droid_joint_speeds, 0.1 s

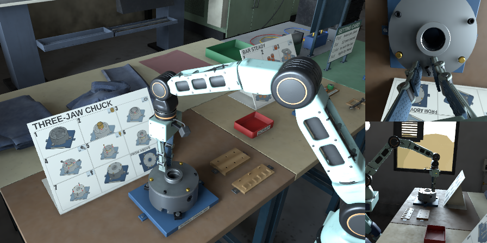R joints -13 32 -5 80 3 68 -1, 580 89 123, 0 1 -100, -14 99 1, 22. Torso joints 324. Camera 69 690 805, 50 -67 -55, -79 -61 3

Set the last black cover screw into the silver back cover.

[0.00, 0.00, 0.00, 0.00, 0.00, 0.00, 0.00, 0.84, 0.000]
